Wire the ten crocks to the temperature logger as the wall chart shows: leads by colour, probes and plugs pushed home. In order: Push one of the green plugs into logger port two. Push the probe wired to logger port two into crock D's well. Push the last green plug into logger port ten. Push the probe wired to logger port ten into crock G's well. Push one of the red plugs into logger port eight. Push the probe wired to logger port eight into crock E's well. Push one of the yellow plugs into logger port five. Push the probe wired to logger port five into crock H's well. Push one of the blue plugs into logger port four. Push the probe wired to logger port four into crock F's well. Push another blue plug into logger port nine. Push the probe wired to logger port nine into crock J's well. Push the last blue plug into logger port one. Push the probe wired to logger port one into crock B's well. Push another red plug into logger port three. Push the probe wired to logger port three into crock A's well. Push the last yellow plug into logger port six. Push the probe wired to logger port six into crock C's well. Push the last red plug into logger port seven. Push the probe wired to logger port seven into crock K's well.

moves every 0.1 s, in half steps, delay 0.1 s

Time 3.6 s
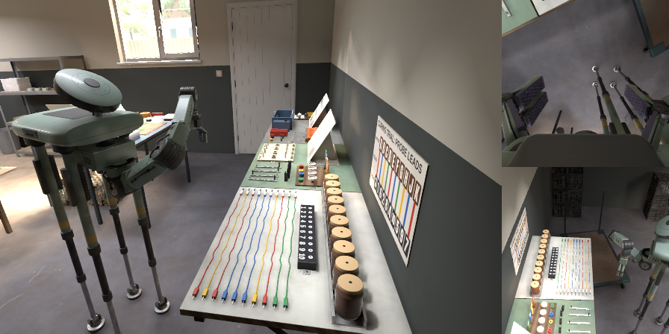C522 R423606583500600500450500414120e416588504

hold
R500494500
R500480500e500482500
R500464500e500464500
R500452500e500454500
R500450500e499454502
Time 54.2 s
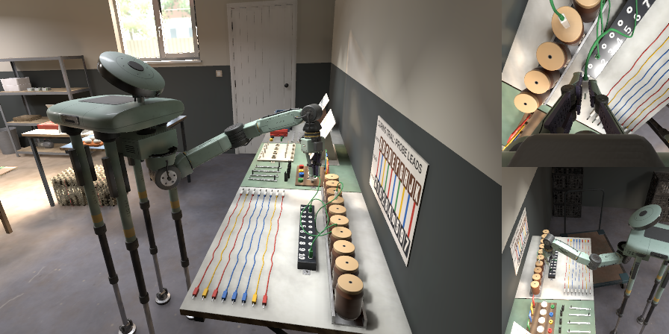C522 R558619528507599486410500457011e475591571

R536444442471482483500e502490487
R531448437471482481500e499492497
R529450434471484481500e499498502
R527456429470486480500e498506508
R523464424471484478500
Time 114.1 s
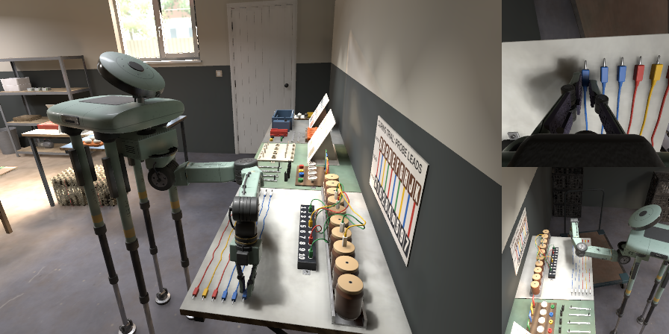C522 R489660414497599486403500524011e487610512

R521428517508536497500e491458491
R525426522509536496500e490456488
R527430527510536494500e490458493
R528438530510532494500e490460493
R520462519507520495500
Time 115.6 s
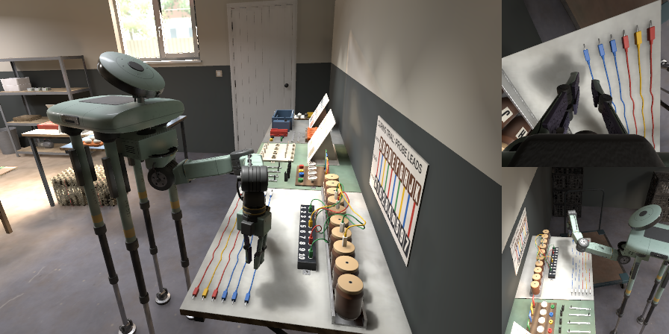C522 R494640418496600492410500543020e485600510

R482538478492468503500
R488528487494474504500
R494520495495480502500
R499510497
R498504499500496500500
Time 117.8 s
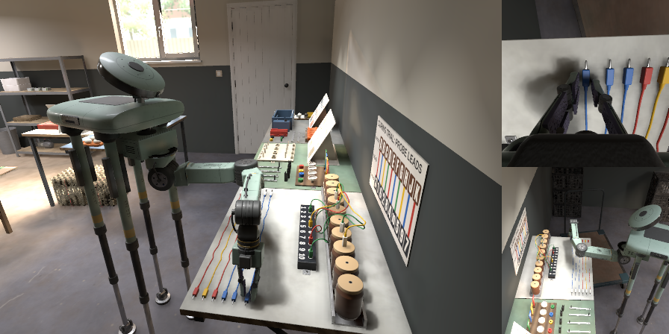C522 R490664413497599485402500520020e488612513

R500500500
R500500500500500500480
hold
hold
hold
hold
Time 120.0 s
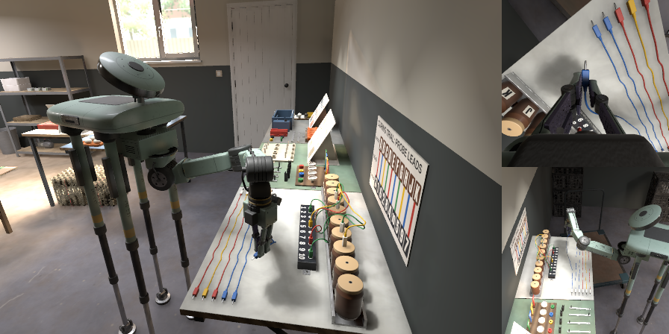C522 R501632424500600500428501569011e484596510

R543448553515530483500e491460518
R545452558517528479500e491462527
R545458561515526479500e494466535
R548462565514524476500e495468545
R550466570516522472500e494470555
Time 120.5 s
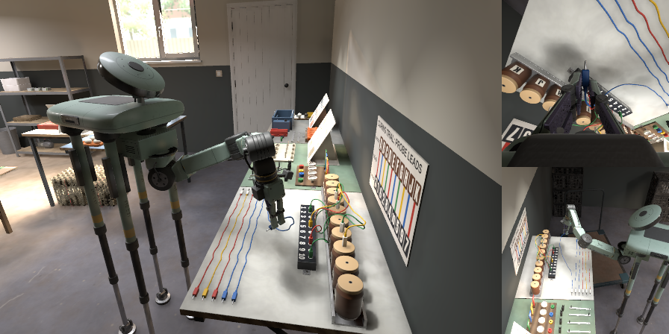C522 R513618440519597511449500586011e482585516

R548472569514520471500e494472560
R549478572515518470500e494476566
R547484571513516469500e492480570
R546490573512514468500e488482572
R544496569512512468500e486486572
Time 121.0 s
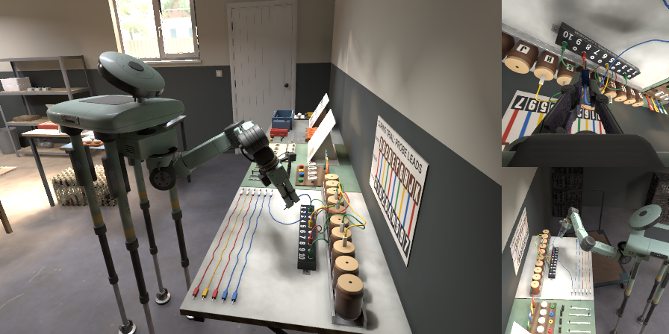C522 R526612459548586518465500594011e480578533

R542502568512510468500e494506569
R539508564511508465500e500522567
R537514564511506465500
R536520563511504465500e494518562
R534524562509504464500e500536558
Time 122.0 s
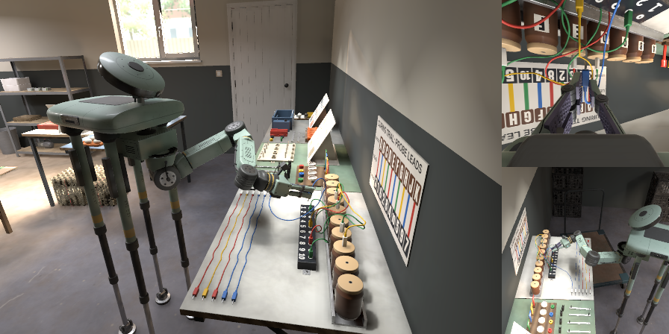C522 R544625493591533524474500597011e477587565

R511590523506498474500
R504582513505498482500
R501560507
R499532502
R500510500500500500500
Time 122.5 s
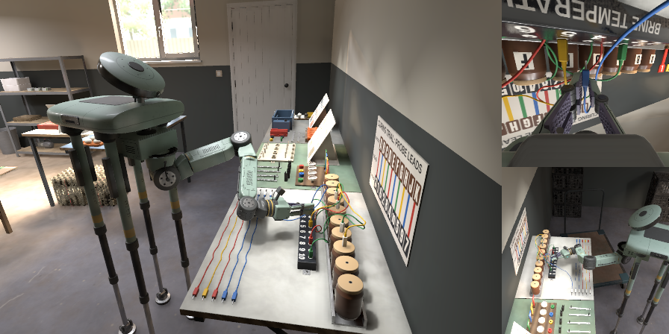C522 R546645497595516527473500596011e481599564

R500500500
hold
hold
hold
R501518503498500499500
R500534504496500498500
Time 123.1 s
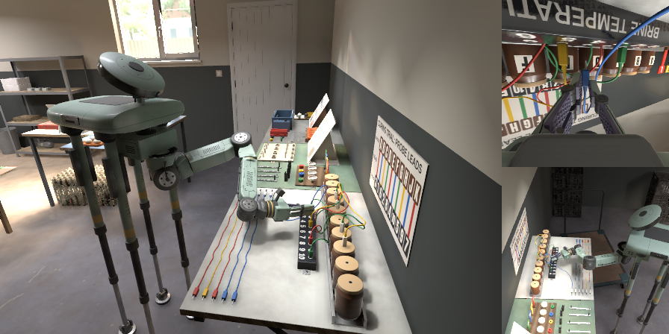C522 R546645497595516526473500596011e481599564

R501532503
R501524503
R500518500499500502500e503504495
R500522500498500504500
R503528499500500504500
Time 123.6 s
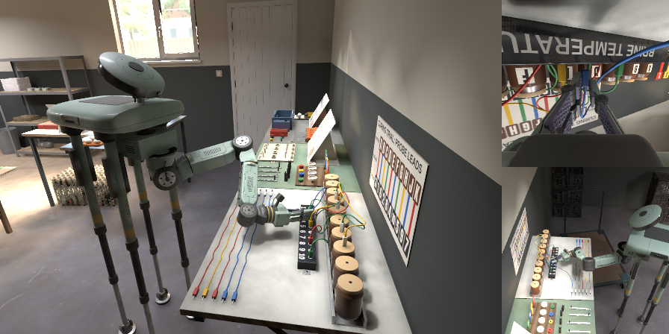C522 R546652498595515526473502596011e483604563

R502528501500500504500
R502526501
R502518501
R500506500499500502500
R500496500500500500500
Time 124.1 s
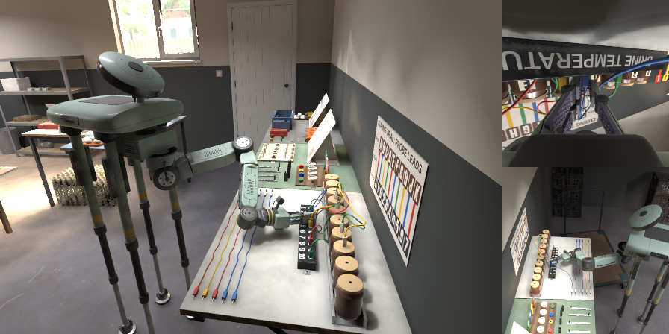C522 R546654498595515526473502596011e483605563

hold
R500494500
hold
hold
R500496500501500498510
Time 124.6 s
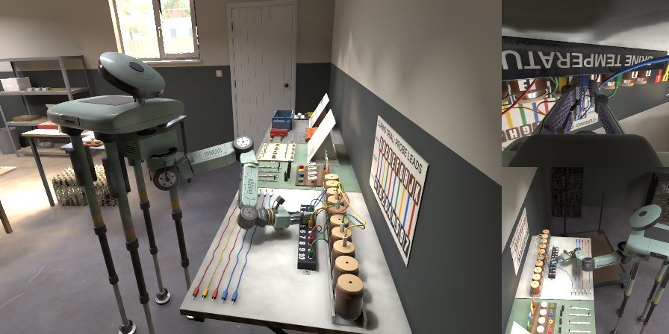C522 R546654498595516526473502596011e483605563

R500496500501500498509
R498498499
hold
R488500496
R470496494
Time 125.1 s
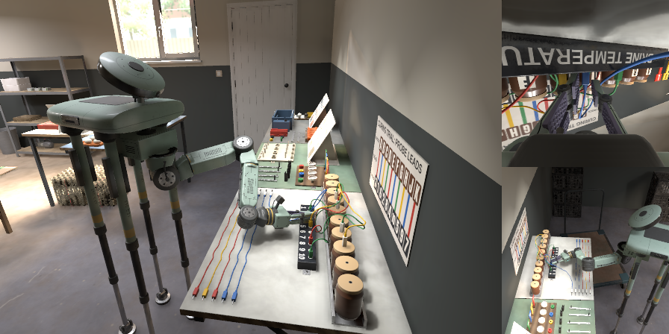C522 R546654498595515526473502596020e483604563

R448492487
R433486482
R438478489499496506500
R458468503497492519500
R478460522495488529500e483464525
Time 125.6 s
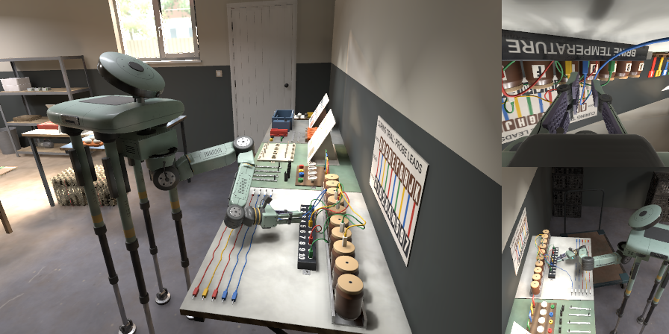C522 R533650495595517527472502596020e483604561

R486460538492484534500e473444536
R487460547490482533500e469456547
R489464557487482531500e467480557
R492470565485482530500e460478561
R493474572486480529500e453464557
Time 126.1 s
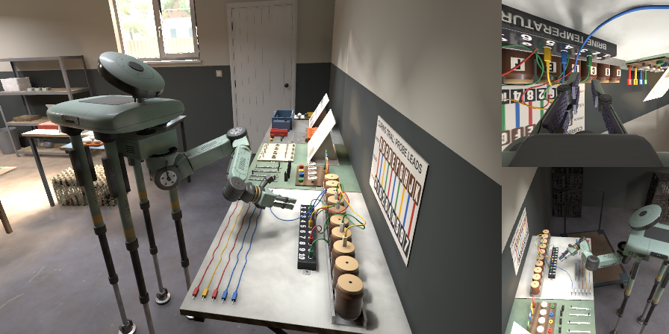C522 R528639507579549537458500591020e474593575

R491478576487478527500e455476554
R490484578485476526500e461500556
R491492580485476526500e461508554
R489496584484474523500e458506553
R485500582485474521500e452488545
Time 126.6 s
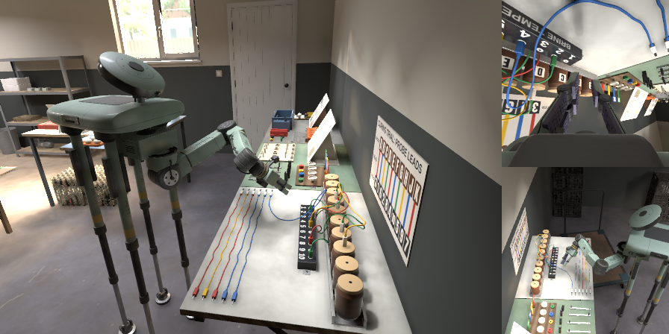C522 R525635526558570542441500581020e464591587

R483506583484472519500e450486542
R480510580483470516500e455500540
R479514577483468516500e461512538
R480518571487468513500e459492529
R480522566488466510500e461488523
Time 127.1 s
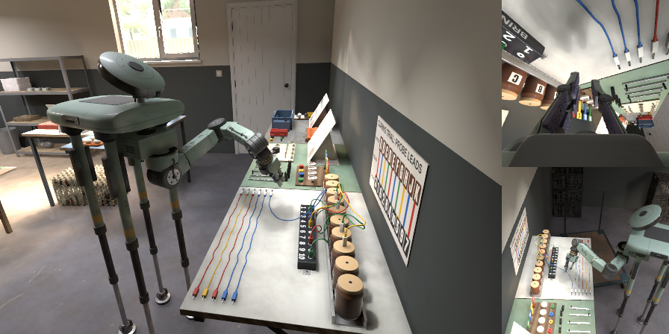C522 R520637548534585541422501563020e452591599

R480526562487464507500e469502522
R483528556488464505500
R486530546493464505500
R487530538494462504500
R490526529497466501500
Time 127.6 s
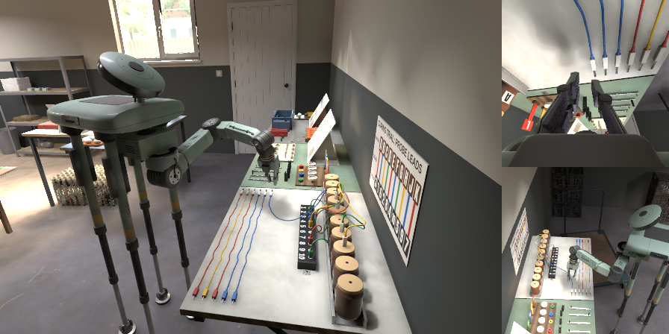C522 R515645565513591540405500530020e444593606

R495520520500474500500e501496498
R497512510500484500500e498482495
hold
hold
R500500500500500500500
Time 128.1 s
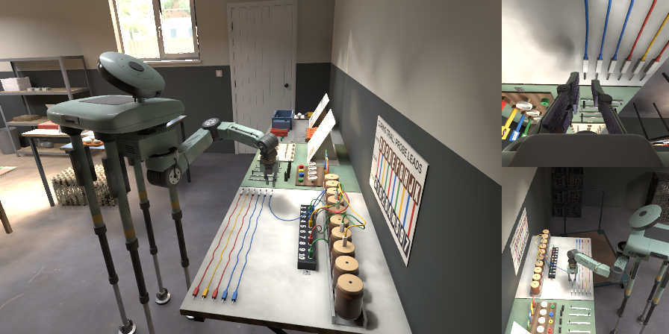C522 R513648568506591540401500514020e444592605

hold
R500518500
R502550501500504500500
R503566499
R501558498
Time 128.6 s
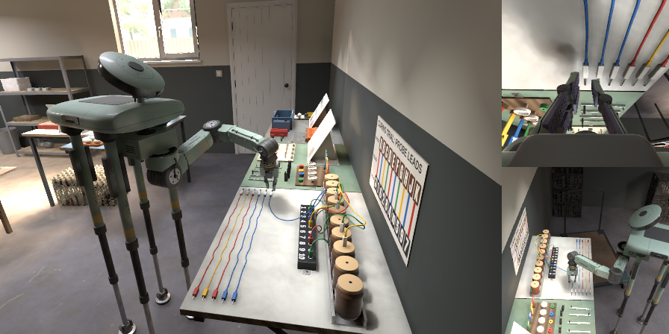C522 R514655569506591540401500515020e444595606

R500540500
R500524500e498506504
R500510500500502500500
hold
hold
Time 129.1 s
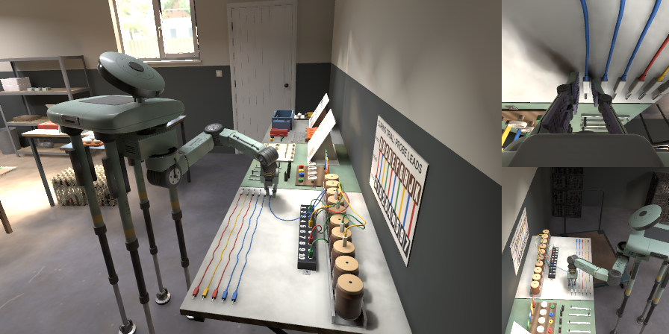C522 R514663568507591540401500516020e445599607

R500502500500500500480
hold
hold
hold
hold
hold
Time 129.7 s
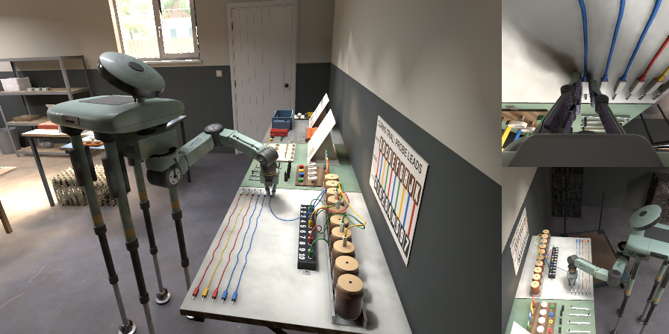C522 R514663568507591540401500516012e445599607

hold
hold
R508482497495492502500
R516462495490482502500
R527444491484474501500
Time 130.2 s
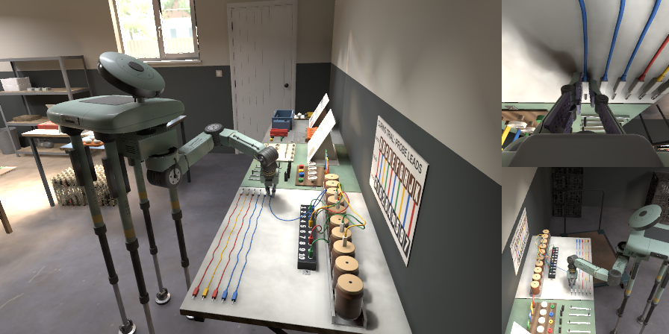C522 R514662568506592539401500514011e445599606

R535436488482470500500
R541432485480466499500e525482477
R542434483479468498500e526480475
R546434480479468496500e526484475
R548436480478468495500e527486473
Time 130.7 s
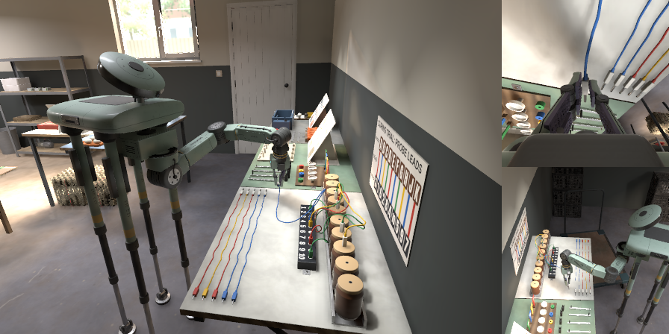C522 R524645565497597523401500486012e451595601

R549438478479470494500
R551438474479470492500
R550442472480470490500
R551444470479470489500
R550446467478470487500e516486477
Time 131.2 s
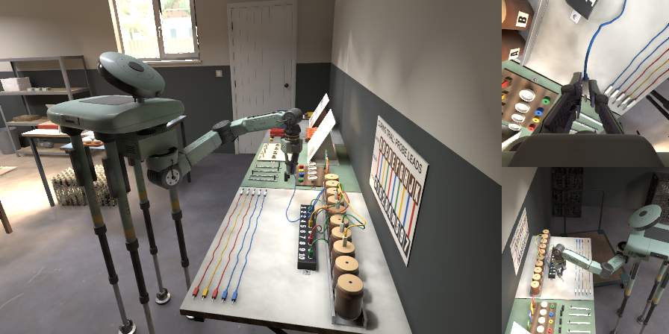C522 R537628558499600502409500458011e459592593

R552448463479470485500e513484478
R549450460480472486500e514486476
R548450457479472483500
R546454454480472481500
R545456451480472481500
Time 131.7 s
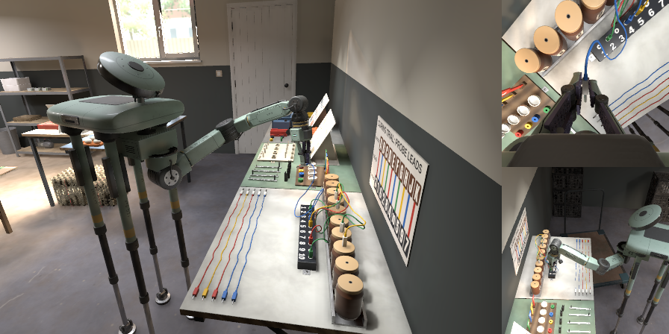C522 R552612547516597482426500433011e465588586

R545460446481474479500
R542462443482474478500e500492496
R536466437483474476500e496490500
R532470436483474476500e495494502
R531474430484474474500
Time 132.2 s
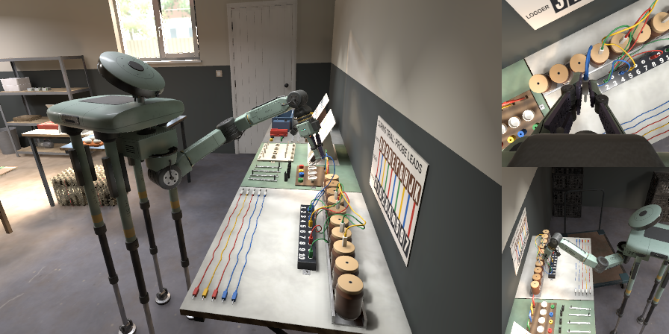C522 R563603533537589474443500418011e466587583

R527478424485474472500
R520486420487476473500e509514496
R515492416488476471500e517514488
R513498408488476470500e513502484
R507504403490476470500e520504474
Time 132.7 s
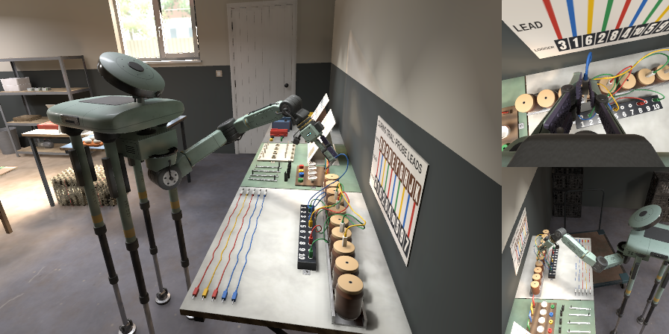C522 R570598510566572477467500406011e468587581

R499516399492478471500e530518466
R494528401492478471500
R486542403494480472500
R481556410496484476500
R481572426496488480500e531524453
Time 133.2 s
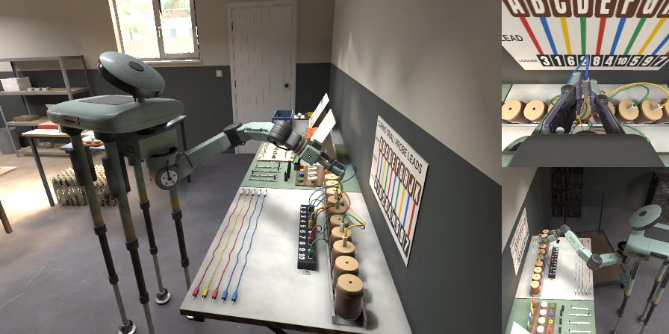C522 R569603486584552487485500401011e475590571

R483584440497490483500e528530458
R488574465
R493558483499498497500
R497530496
R500510500
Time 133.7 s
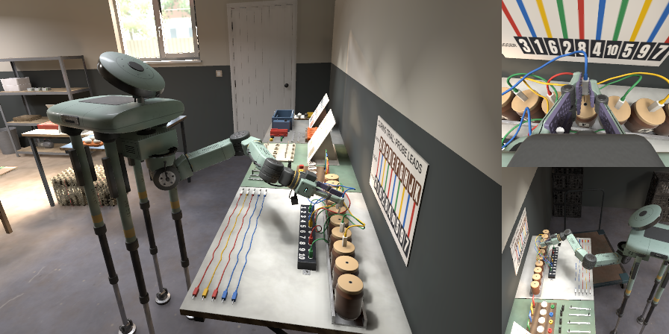C522 R566622473591541493492500400011e482598563

hold
hold
R498510504500500487500
R494520504499500475500e501522512
R495526502498500481500e502518505
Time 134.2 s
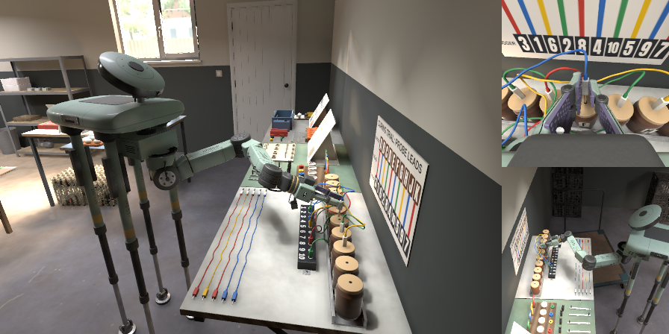C522 R565625473593535493492500400011e482600563

R498524499499500493500
R500530500500500500500
R502536501
R502534501500500504500
R504530502501500507500
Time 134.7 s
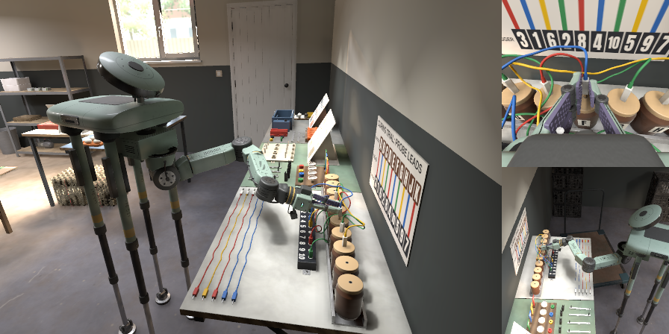C522 R565632473595529493492500400011e483605564

R503532499e502504496
R503532499
R503520499
hold
R502508501499500502500
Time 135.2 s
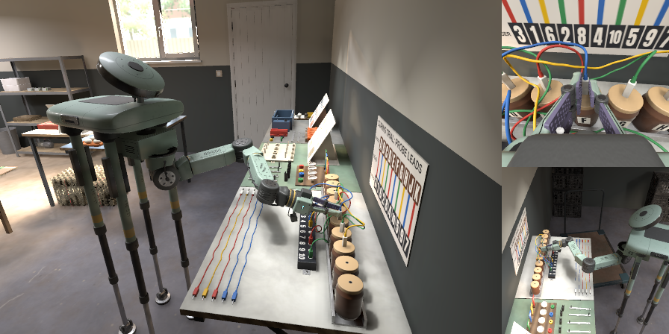C522 R565634473595531493492500400011e483606564

R500500500500500500500
R500498500500500500500
hold
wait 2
R500498500501500498510
R500498500501500498509
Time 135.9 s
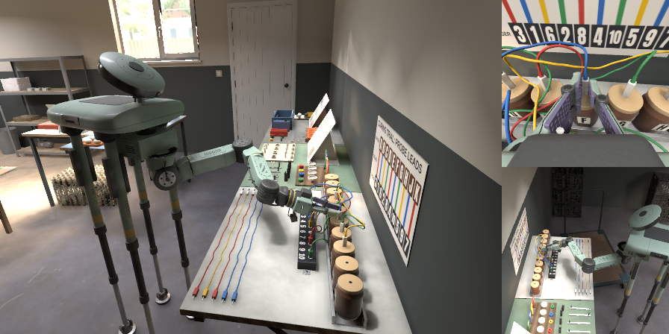C522 R565634473595530493492500400011e483607564

hold
hold
R496500500
R479496503
R460488504e493488514
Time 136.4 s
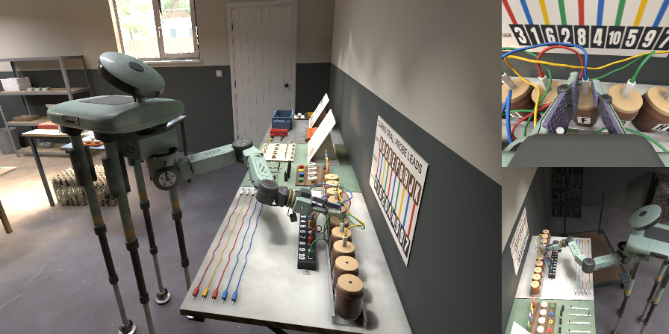C522 R564634473595530493492500400020e483606564

R441478506e490478515
R430474505499500502500e488476519
R435478505500510509500e480478535
R445484502504522515500e472478546
R446486495504528518500e469478547
